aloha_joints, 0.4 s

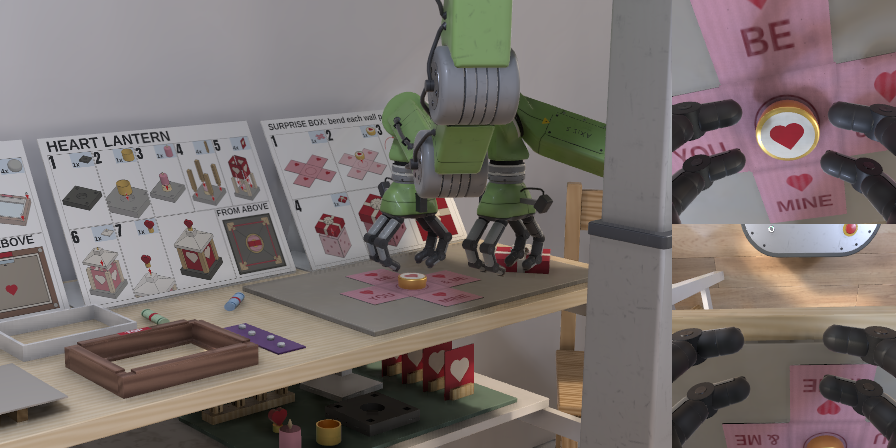R joints -31 -40 38 108 128 138 67, 270 -85 60, -2 -1 -100, -2 100 -1, 46, tips 18 -31 131, 18 31 130, -18 31 130, -18 -31 130. L joints -32 1 33 68 134 127 -115, 446 -34 42, 0 1 -100, -21 -98 -1, 51, tips 19 34 133, 18 -33 133, -18 -34 133, -18 33 133. Torso joints 749. Base. Camera -917 1236 504, 76 -62 -20, -63 -78 0
[-0.567, 0.023, 0.568, 1.184, 2.344, 2.223, -2.008, 0.41, 0.019, 0.034, 0.133, 0.018, -0.033, 0.133, -0.018, -0.034, 0.133, -0.018, 0.033, 0.133, -0.535, -0.699, 0.672, 1.894, 2.225, 2.415, 1.170, 0.37, 0.018, -0.031, 0.131, 0.018, 0.031, 0.130, -0.018, 0.031, 0.130, -0.018, -0.031, 0.130, 0.749, 0.000, 0.000, 0.000]

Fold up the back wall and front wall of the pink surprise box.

[-0.477, 0.337, 0.411, 0.943, 2.427, 2.079, -1.882, 0.41, 0.019, 0.034, 0.133, 0.018, -0.034, 0.133, -0.018, -0.034, 0.133, -0.018, 0.034, 0.133, -0.628, -0.618, 0.617, 1.856, 2.257, 2.375, 1.301, 0.37, 0.018, -0.031, 0.131, 0.018, 0.031, 0.130, -0.018, 0.031, 0.130, -0.018, -0.031, 0.130, 0.749, 0.000, 0.000, 0.000]
